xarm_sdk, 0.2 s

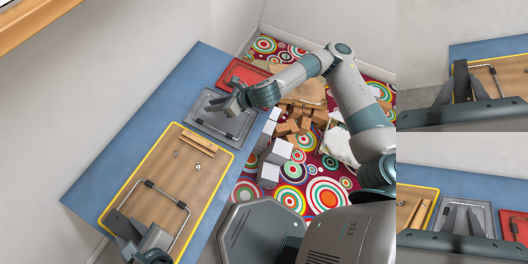R 626 -263 72, 67 7 -74, 6 -100 -4, 30. L 585 257 121, 68 3 -74, 4 -100 0, 47. Camera 442 141 735, 22 -38 -90, -84 -55 3
right.set_servo_cartesian([626.2, -263.1, 71.6, -177.0, -42.3, 1.3])
right.set_gripper_position(199)
left.set_servo_cartesian([585.3, 256.8, 120.5, -180.0, -42.5, 2.4])
left.set_gripper_position(312)

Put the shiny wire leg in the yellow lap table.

right.set_servo_cartesian([626.5, -213.7, 68.9, -177.2, -42.3, 1.9])
left.set_servo_cartesian([585.0, 256.8, 120.5, -180.1, -42.5, 2.5])
left.set_gripper_position(240)
